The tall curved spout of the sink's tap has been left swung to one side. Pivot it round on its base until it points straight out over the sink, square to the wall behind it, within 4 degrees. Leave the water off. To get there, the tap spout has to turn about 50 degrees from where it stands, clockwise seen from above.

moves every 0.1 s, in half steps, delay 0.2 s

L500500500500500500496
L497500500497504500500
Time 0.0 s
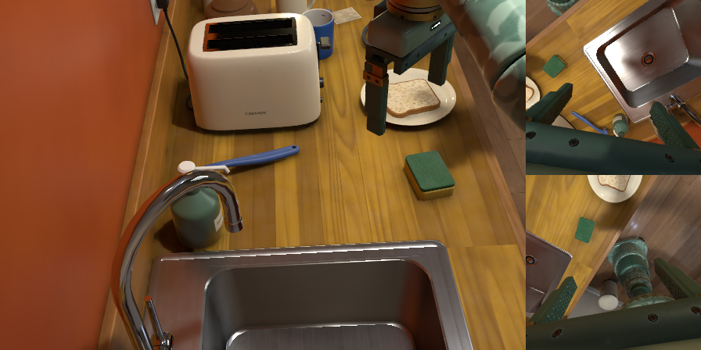C545 R590625470500600499570500571110e655566503 L536623395500600500430500429110e564586332

L492500497494512500496
R503498500 L479504496489526500500
L462506496483538500496
L445508495477546500500
L432508494477550500496
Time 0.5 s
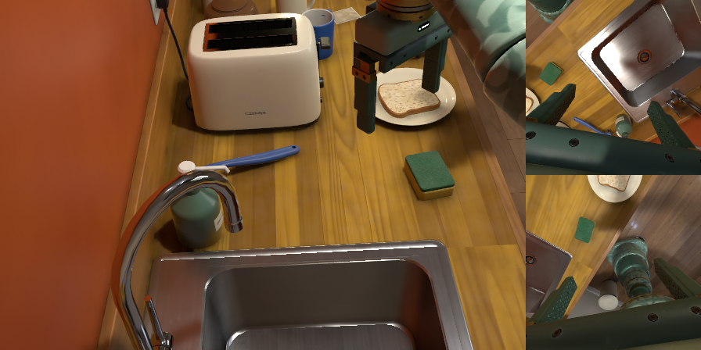C545 R591624470500600500570500571110e655566503 L532623394500600493420496440098e563585334

L421508494477550500500
L417508492476550501496
L415508494476552501500
L417508495477552503500
L417510495477550503500
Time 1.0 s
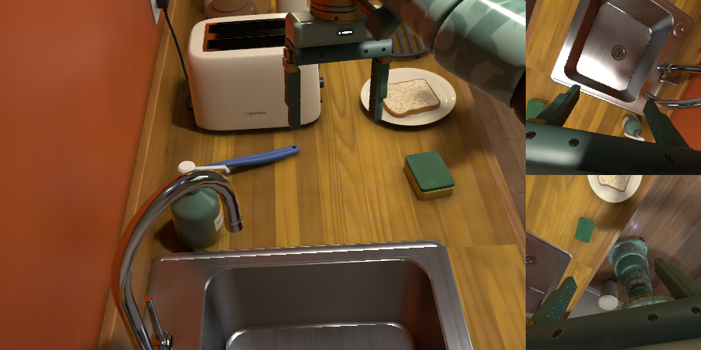C545 R591624470500600500570500571110e655566503 L512626392494596473402489484090e557580348

L417512492477552503500
L421514491477552503500
L427514491477552503500
L438514491479548501500
L449516491480544503500
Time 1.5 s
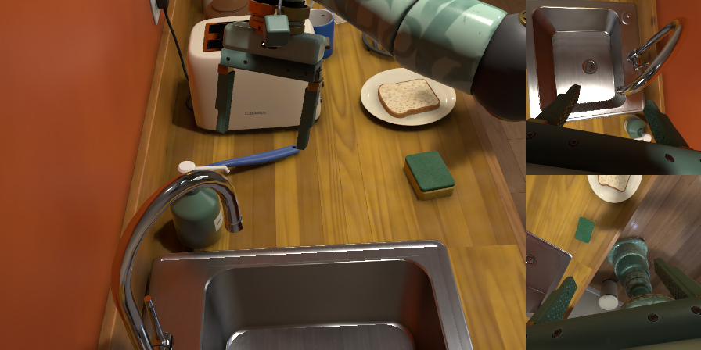C545 R591625470500600500570500571110e655566503 L490629390478589459406492533090e553585361

L462516490483536503500
L473514490489526503500
L482510493494514503500
L492508494499506501500
L497504497
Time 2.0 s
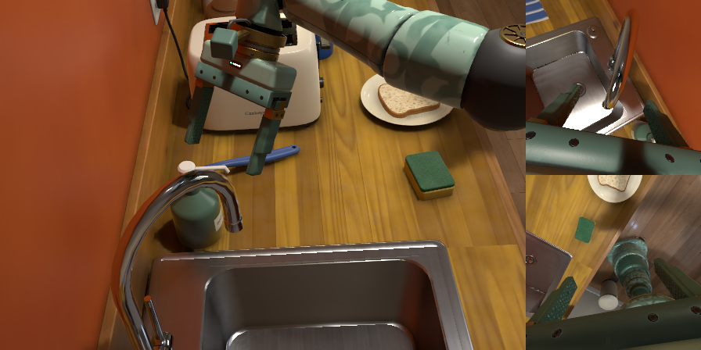C545 R591624470500600499570500571110e655566503 L479633388465582456422500562090e551590364

L500502497
hold
hold
hold
hold
hold
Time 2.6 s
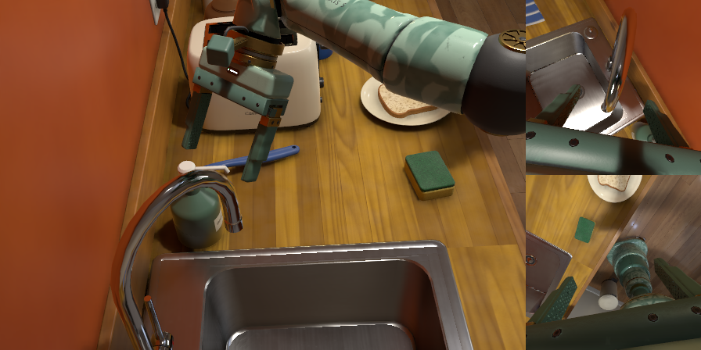C545 R591625470500600499570500571110e655566503 L478635387464582456423500564090e551591363

hold
L503496500
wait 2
L499502499499500501486
L492510491e499496504
R500500500 L485522484500500500475
L479532479
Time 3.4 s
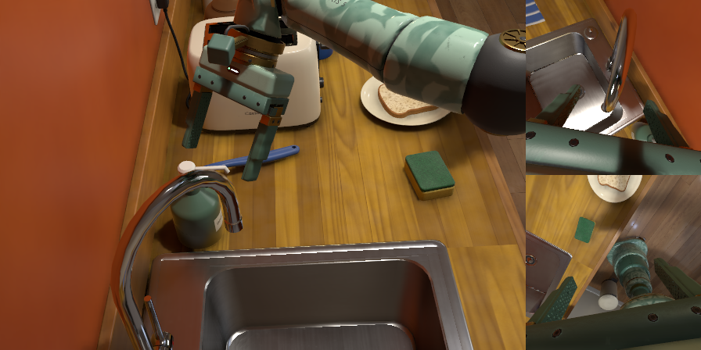C545 R591624470500600499570500571110e655566503 L478634387463582456423500564085e551591363

L479538476500500500486
L483530480
L492520489
L497508497
hold
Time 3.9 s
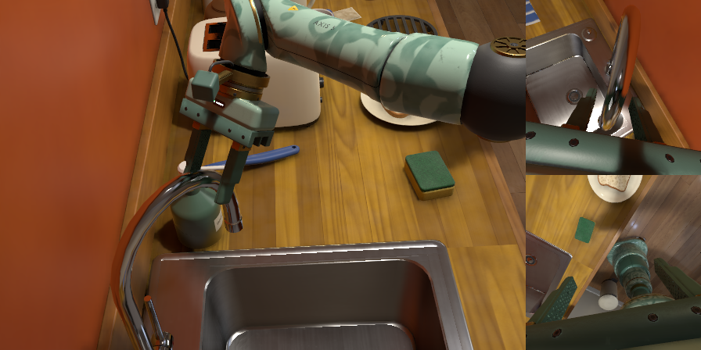C545 R590625470500600499570500571110e655566503 L473643382464582455423500563046e551594364

hold
L501498499500500500460
L501498499500498500460
L501500499500500500471
hold
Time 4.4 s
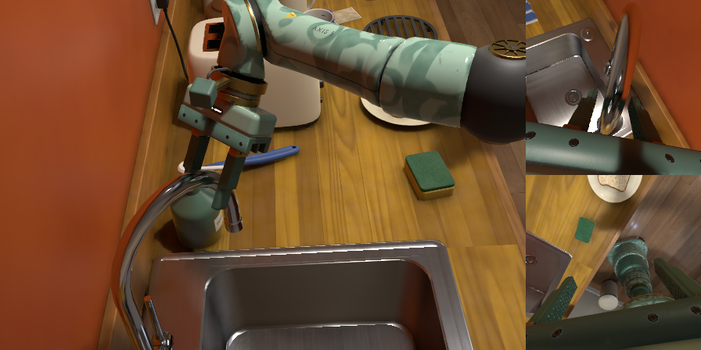C545 R590625470500600499570500571110e655566503 L472644381464582455423500563029e551594364

hold
L503500497500502500500
L509500494500506500500
L514500486500514500500
L521498479500522500500
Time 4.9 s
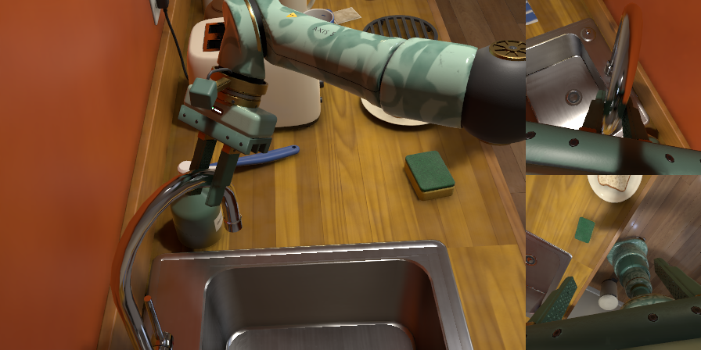C545 R590625470500600499570500571110e655566503 L472644381463582456423500564023e551594363

L526498469501530499500
R501498499 L528498463501534499500
L527498459500534500500
L526498458500534500500
L521498456500536500500
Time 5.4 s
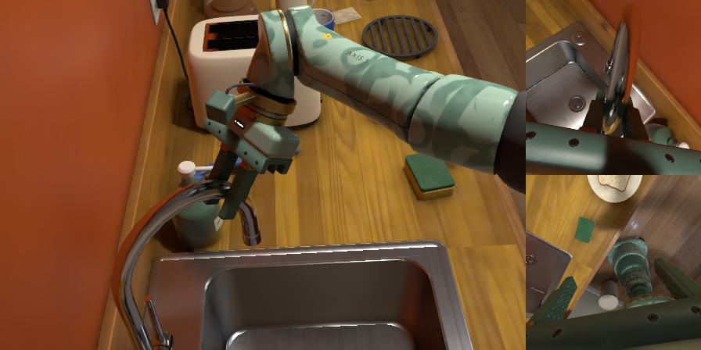C545 R591625470500600499570500571110e655566503 L478644375454582466440500580023e556595345

L517496455500536500500
L514496452500534500500
L512496452500534500500
L506496455500532500500
L504496459499528501500
